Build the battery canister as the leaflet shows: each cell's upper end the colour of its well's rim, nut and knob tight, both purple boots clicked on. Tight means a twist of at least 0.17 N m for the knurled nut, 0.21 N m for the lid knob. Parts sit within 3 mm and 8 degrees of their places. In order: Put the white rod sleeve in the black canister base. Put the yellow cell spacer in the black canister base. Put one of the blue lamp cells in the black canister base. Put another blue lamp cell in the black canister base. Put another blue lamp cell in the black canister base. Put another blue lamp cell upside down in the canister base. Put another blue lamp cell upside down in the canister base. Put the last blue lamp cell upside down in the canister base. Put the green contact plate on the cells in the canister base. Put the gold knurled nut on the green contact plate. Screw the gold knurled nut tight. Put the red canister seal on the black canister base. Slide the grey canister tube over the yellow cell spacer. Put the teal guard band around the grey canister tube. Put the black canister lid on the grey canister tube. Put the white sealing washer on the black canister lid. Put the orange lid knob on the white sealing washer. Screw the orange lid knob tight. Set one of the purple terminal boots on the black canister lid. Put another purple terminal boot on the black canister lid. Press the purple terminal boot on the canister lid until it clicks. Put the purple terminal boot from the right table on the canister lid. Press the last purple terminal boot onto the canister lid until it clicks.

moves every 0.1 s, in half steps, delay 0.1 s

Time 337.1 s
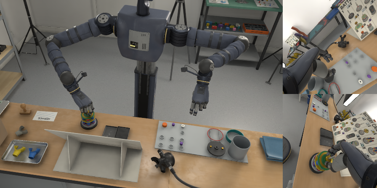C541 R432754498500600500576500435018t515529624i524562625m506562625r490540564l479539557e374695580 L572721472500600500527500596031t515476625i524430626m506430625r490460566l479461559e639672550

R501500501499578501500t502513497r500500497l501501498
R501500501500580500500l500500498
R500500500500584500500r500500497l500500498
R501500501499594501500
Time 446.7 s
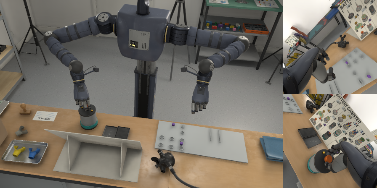C541 R432743497500600500526500403020t515528624i524563625m506564625r490540563l479539557e373690582 L572721472500600500527499596015t517474607i517432608m506457574r490459566l478461560e639671550

R500500500500602500500l500500498
R500500500500602500500t501510498m500493498r500500498l500500498
R501498501500572503500t500504499i499498499m500497499r500501500l500500499
R501498501500534503500t499500500i500501500m500501500r500500501l500500501
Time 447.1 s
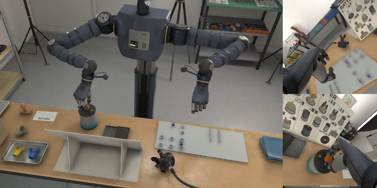C541 R432743497501600499452500412020t515527624i524563625m506563625r490539561l479539554e380699571 L572721472500600500527499596015t517474607i517432608m506457574r490459566l478461560e639671550

R501500501t500499500i500502500m500502500
R500500503503502500500t501498500i500503500m500503500r500500501
Rt501496500i500504500m500504500
Rt501497500i500504500
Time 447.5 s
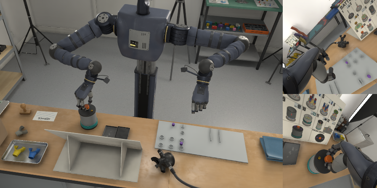C541 R432743497500600499439500420025t515526624i524565625m506566626r490540561l479539555e382701567 L572721472500600500527500596015t517474607i517432608m506457574r490459566l478461560e639671550

Rt500499500
Ri500503500m500503499r500500502l500500502
R500500500500496500500t500499500
R500500500500462500500t500499500m500502500r500500502l500500503
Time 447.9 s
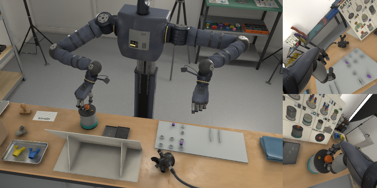C541 R432743497500600500440500420031t515523624i524569625m506569626r490540562l479539556e382701567 L572721472500600500527500596015t517474607i517432608m506457574r490459566l478461560e639671550

R500500500500420500500r500500502
R500500503500398500500i500501500
R498498504499392499500r500500502l500500501e463444560
R499498501499402499500
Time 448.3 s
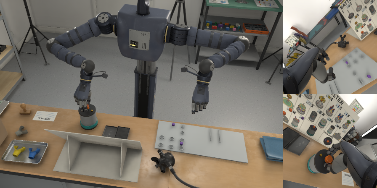C541 R432743497500600501486501401033t515523624i524571625m506571625r491540565l478539559e376696577 L572721472500600500527500596015t517474607i517432608m506457574r490459566l478461560e639671550

R499496499499416499500
R500498497499422499500
R499498499499422499500
R497500500500424497500
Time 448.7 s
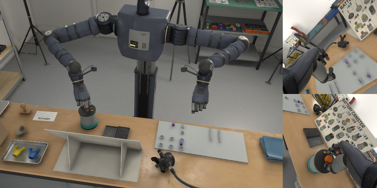C541 R432743497499600500552501414034t515523624i524571625m506571625r491540566l478539559e372688582 L572721472500600500527500596015t517474607i517432608m506457574r490459566l478461560e639672550

R500498500500422497500
R501498499499412499500
R501500499500404500500t500503500i500497500m500495500
R501500499500398500500t500504500i500496500e535508423
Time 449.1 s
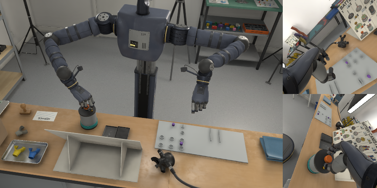C541 R432743497500600500592500460034t515522624i524571625m506571625r491540566l478539559e375689575 L572720472500600500527500596015t517474607i517432608m506457574r490459566l478461560e639672550

R500500500500402500500t500504500i500496500m500495499
R500498500500442500500t500501500i500496500m500495499
R500500500500492500500t500498500i500496500m500495500
R500500503501546501500i500496500
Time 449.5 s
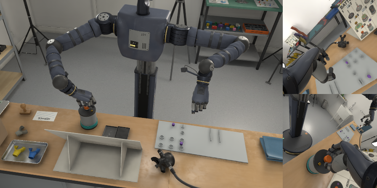C541 R432743497501600500597499523026t516525624i524567625m506565625r491540566l478539559e381691561 L572721472500600501527499596015t517474607i517432608m506457574r490459566l478461560e639672550

R498500504501586501500i500496500m500496500
R497500503500598500500i500496500m500495500e462482574
R499500501500596500500t500501500i499500500m500499500
R497500500499590501500t500506499i499499499m500497498r500501499
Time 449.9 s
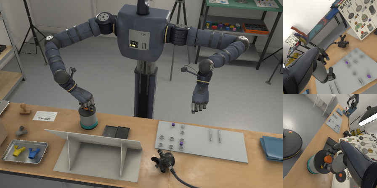C541 R432743497500600500596500471024t515523624i524563625m506563626r491540566l478539559e376689573 L572720472500600500527500596015t517474607i517432608m506457574r490459566l478461560e639672550

R497502500499584501500t500511498i499497499m500494497r500500497l501500498
R497502500499580499500t501514497i499494498m500492496e493504531
R499500501499578499500r500500497l501501497e500524521
R499500501500580500500t501513497i499493498m500491496r500500497
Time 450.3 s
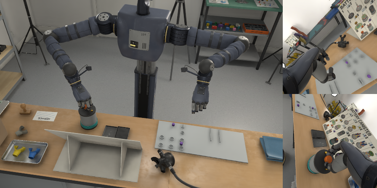C541 R432743497500600500559500419021t515527624i523562625m506563626r491540564l479539558e372687582 L572721472500600500527499596015t517474607i517432608m506457574r490459566l478461560e639672550

R500500500500586500500t501512497l501500498
R500500500500594500500r500500497l500500498
R501500501500600500500t502512497m499490497l500500498
R501500501501602501500r499500497l500500498
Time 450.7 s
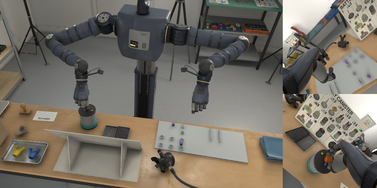C541 R432743497501600500497500400020t515527624i524562625m507563625r491540561l479540555e375694579 L572721472500600500527499596015t517474607i517432608m506457574r490459566l478461560e639671550

R501500501501586501500t501507498i499496499m499495498r500500499l500500499
R501500501500548503500t500501500i500499500m500500499r500500501l500500501
R503500503501496501500t500499500i500501500m501502500
R501500504501440501500t500498500i500503500m501503500
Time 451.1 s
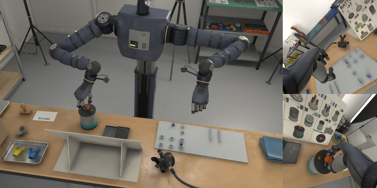C541 R432743497501600499441500419021t514526624i523562625m506563626r491540559l479540554e382702568 L572721472500600501527499596015t517474607i517432608m506457574r490459566l478461560e639671550

R500500503501404501500t500496500i500504500m501503500e454452565
R500500503500394500500t500495500i500507500m500507499r500500502l501500501
R501500501501398499500t500498500i500507500l501499502e469448546
R500500500500410500500i500504500m499504500r500500502l500499504
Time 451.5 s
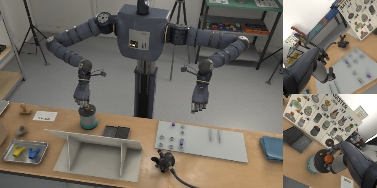C541 R432743497500600500498500400030t515523624i524567625m507568626r491540561l479540555e375694579 L572720473500600500527500596015t517474607i517432608m506457574r490459566l478461560e639671550

R499498499499420499500r500500502
R499498499500422497500r500500502
R499498499500422497500m500499500r500500502l500500501
R500498500499422499500r499500502
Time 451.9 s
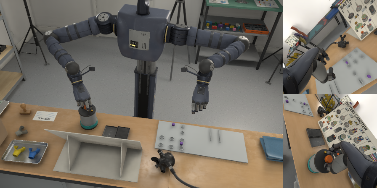C541 R432743497499600501559501419034t515522624i524571625m506572626r491540563l479539559e373688582 L572721472500600500527500596015t517474607i517432608m506457574r490459566l478461560e639671550

R501498499499416499500
R500500497500408500500m500499500
R501500499500400500500t500504500i500496500m500495500r500501501
R500500500500396500500m500495500e540506419
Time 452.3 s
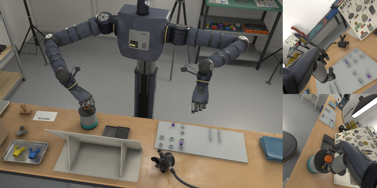C541 R432743497500600500596500471034t515522624i524571625m506571625r490540565l478539559e376690573 L572720472500600500527500596015t517474607i517432608m506457574r490459566l478461560e639671550

R500500500500424500500i500496500m500495500
Rt500503500i500495500m500495500
R500500503501526501500t500499500m500495500
R499500501501574501500i500495500m500494500
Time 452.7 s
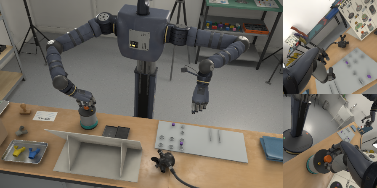C541 R432743497501600499597499523025t515525624i524566625m506565626r490540566l478539559e382691561 L572721472500600501527499596015t517474607i517432608m506457574r490459566l478461560e639672550

R500500503500594500500i500499500m500494500
R499500501500598500500t501505500i500499500m500498499e465480572
R497500500500594500500t501510498i499497499m500496497r500500498l501500498
R497500500499586499500t502515497i499494498m499493496r500500497
